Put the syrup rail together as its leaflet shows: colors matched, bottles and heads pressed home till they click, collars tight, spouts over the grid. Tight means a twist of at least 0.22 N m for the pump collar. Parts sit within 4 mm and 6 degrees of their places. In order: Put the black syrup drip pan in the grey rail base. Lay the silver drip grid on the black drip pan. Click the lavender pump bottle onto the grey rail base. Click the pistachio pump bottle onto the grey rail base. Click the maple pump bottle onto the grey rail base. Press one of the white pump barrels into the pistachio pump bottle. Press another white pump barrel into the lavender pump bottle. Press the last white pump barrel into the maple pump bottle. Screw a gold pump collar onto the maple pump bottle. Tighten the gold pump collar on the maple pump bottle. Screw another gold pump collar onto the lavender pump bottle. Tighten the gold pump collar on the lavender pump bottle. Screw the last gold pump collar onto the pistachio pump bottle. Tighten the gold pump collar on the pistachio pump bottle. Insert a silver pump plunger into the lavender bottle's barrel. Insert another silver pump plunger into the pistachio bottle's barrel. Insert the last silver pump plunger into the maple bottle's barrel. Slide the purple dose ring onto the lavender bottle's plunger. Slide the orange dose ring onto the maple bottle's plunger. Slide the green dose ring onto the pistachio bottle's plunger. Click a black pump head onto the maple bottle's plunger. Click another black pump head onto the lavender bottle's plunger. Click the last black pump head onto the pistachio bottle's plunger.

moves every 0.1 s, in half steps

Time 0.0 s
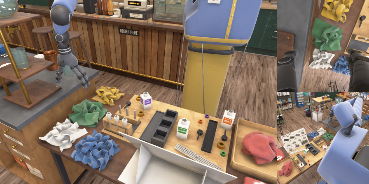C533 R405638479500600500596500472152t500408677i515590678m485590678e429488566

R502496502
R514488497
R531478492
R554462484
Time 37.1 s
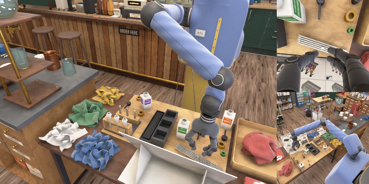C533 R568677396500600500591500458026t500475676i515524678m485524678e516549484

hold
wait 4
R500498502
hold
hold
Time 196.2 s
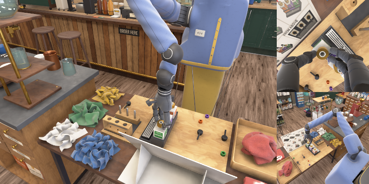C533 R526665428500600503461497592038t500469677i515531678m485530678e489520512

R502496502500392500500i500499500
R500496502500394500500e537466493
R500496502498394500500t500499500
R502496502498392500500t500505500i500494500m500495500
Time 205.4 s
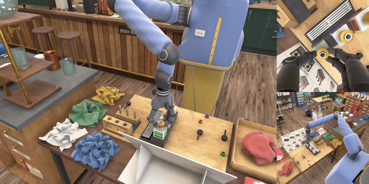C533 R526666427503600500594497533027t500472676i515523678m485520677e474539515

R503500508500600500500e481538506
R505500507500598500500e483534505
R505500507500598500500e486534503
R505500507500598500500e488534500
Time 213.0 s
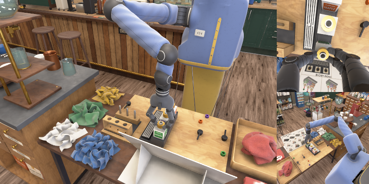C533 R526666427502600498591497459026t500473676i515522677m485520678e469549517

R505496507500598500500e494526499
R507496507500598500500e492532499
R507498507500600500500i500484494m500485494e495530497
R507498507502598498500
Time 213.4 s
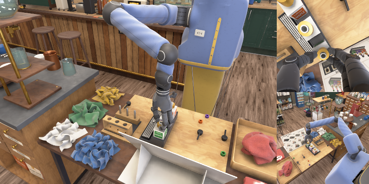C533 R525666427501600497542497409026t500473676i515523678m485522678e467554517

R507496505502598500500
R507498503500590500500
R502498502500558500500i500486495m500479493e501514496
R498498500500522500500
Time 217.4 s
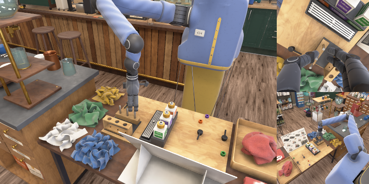C533 R490668462500600500506500400024t500476676i515523678m485523678e445543553

R502528502e499514494
R502526502
R502522502t500504500i500497500m500495500
R502516502i500496500
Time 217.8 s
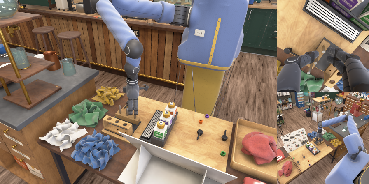C533 R490674462500600500506500400023t500477676i515522678m485522678e445546552

R502506502t500505500m500494500
Rt500505500i500496500m500494500
Rt500504500i500496500m500494500
Rt500505500i500496500m500494499
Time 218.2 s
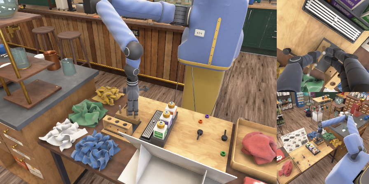C533 R490675463500600500506500400010t500483676i515517678m485515678e445547552

Rt500504500i500496500m500494499
Rt500504500i500496500m500495500
Rt500505500i500496500m500496500
Rt500502499i500499499m500500499
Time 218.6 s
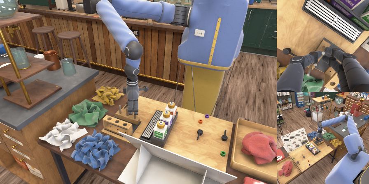C533 R490675463500600500506500400002t500487677i515515678m485509678e445547552

Rt500505497i500496498m500498498
Rt500508495i500492496m500496497
Rt500508496m500495498
Ri500491497
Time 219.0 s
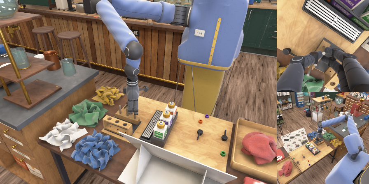C533 R490675463500600500506500400000t500489675i515515678m485505675e445547552

hold
R502492502
R502474502
R502450502
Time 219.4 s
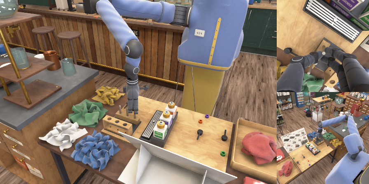C533 R490672463500600500506500400000t500489675i515515678m485504675e445546552

R502420500e504462513
R504398501e507450517
R514386497500500498500e508446521
R526388495497500494500e506454523
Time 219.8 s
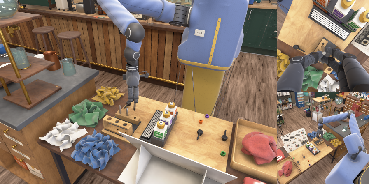C533 R491652462501600499506499400000t500489675i515515678m485504675e446536557

R545402488492500491500e502468522
R566426484486500488500e497486519
R589464477481500485500e490510514
R605492473478500482500e485530509
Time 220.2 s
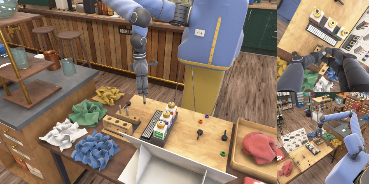C533 R506639458509599488505487401000t500489675i515515678m485504675e446531561

R609510472476500480500e483546505
R599516476476500480500e481550506
R580516481481500483500e483546505
R561510487485500486500t500506498i500490496e487536504
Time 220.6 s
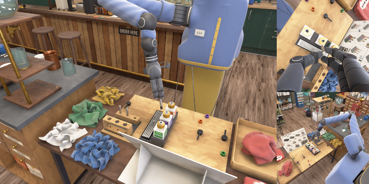C533 R525642453520594474503473404000t500489675i515515678m485504675e444538560

R541508492490500492500
R525504493493500493500
R514502497
hold
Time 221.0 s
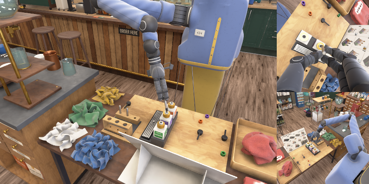C533 R529643452524593471502469405000t500489675i515515678m485504675e443542560

hold
hold
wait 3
R504502501
R506506501
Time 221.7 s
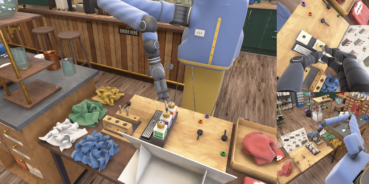C533 R529644452524592470502469405000t500489675i515515678m485504675e443542560

R506508501
R504504501
R501502504
R499502504
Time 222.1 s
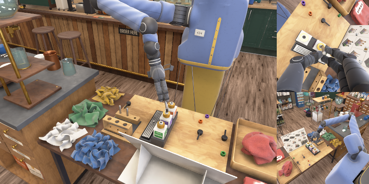C533 R529645452524592470502469405000t500489675i515515678m485504675e442543560

R499500506
R499500506
R499500504i500489496m500498500
R498500502502500502500
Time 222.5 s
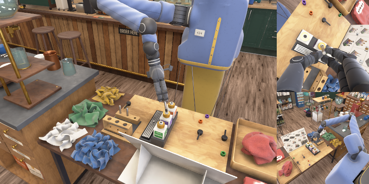C533 R529646453524592470502469405000t500489675i515515678m485504675e442544561

R504500499505500505500
R509500494507500507500
R509498494507500505500
hold
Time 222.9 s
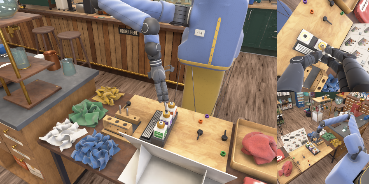C533 R529647452521594474503473404000t500489676i515514678m485503676e444542556

hold
hold
R511498494510500508500
R519500484520500519500e555460415
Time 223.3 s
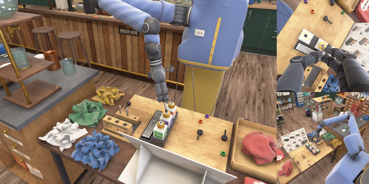C533 R529647452520595477503476403000t500489676i515514678m485503676e446541553

R524506475525500524500e579450390
R522512478527500524500
R516520487520500519500
R509528494512500512500i500488495
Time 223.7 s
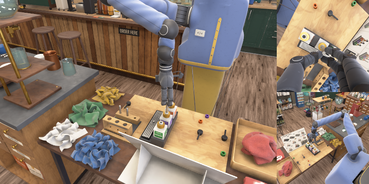C533 R533650448505600493506493400000t500489676i515514678m485503676e461532533

R502532500
R502528500
R504518501
hold
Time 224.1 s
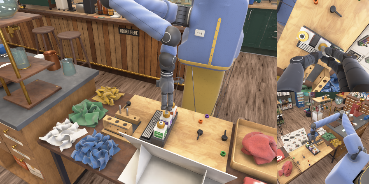C533 R533656448503600496506496400000t500489676i515514678m485503676e463535529

R504498501
hold
Rt500505498i500491496
Rt500502500i500497499m500499500
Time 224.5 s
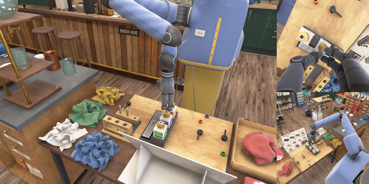C533 R533656448503600496506496400000t500489676i515514678m485503676e463536529

R502500500t500499500i500501500m500501500
Rt500498500i500502500m500502500
Rt500497500i500503500m500504500
Rt500496500i500504500m500505500
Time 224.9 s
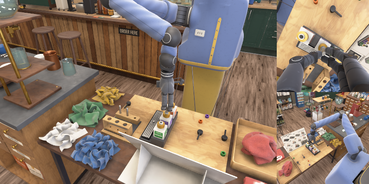C533 R533656448503600496506496400002t500487676i515516678m485505676e463536528

Rt500490500i500509500m500515501
Ri500506500m500514502
Ri500503500m500512502
R502494502
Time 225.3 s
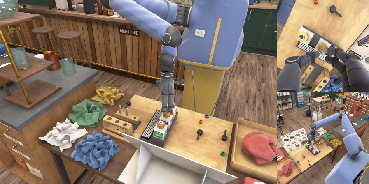C533 R533656448503600496506496400021t500477676i515523678m485519677e463536528

R500476502m500503501
R497456505e499476514
R479448510e491470528
R459456518m500501500
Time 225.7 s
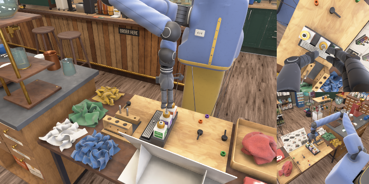C533 R531649448503600495506495400023t500477676i515523678m485522678e462531532

R430482527502500502500
R411508535e461512554
R399528537504500501500e456520559
R397538539e456526559
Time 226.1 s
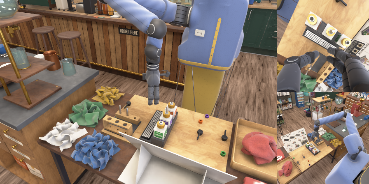C533 R513650455502600497506497400024t500477676i515523678m485522678e454532544

R399544539503500504500
R403540538503500504500
R405540538503500504500e466530549
R411536535e472526546
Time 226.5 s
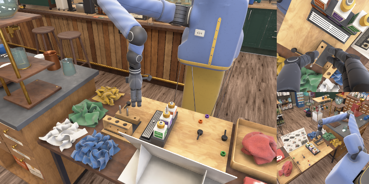C533 R492659463501600499506499400024t500477676i515523678m485523678e446538556

R430530527503500504500e478520535
R451520521e486520521
R472510511e490512514
R483504507e495510507
